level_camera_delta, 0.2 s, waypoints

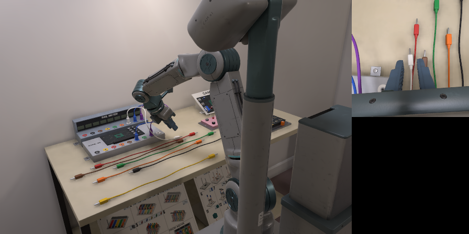R -38 501 1092, 43 83 35, 65 -1 -76, 22. Base. Camera 570, -2 39 92, 100 5 0

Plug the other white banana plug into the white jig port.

R504511503499500502500
